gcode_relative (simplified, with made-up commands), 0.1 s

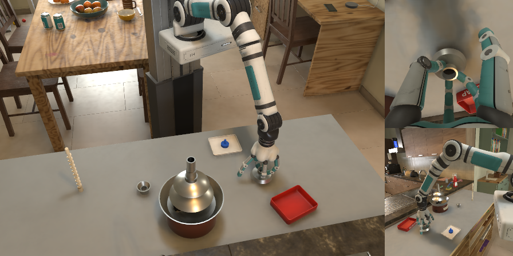R 675 -34 45, 4 0 -100, 100 -2 4, 31, tips 0 -23 146, 89 -29 145, 14 19 146, -14 19 146, -89 -29 145. Base. Camera 1313 -745 1096, -64 38 -67, 52 85 0

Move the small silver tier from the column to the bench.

G91 G1 X-0.1 Y0.2 Z-2.8 A-0.1 B-0.1 C0.0 S16.3
